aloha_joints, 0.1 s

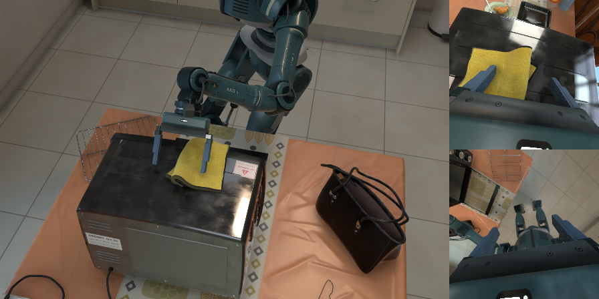R joints 154 0 -110 52 -28 115 -125, 351 1 1375, 0 0 -100, 0 -100 0, 110. L joints 60 44 -24 78 19 -94 43, 610 519 1079, 49 50 -71, 72 -70 0, 110. Torso joints 389. Camera 980 1274 2041, -37 -56 -74, -84 54 2
[1.048, 0.777, -0.412, 1.360, 0.332, -1.642, 0.745, 1.00, 2.680, 0.002, -1.920, 0.915, -0.482, 2.007, -2.176, 1.00, 0.389]

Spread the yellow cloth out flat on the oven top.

[1.105, 0.757, -0.414, 1.194, 0.338, -1.539, 0.675, 1.00, 2.677, -0.004, -1.920, 0.906, -0.483, 2.011, -2.178, 1.00, 0.389]
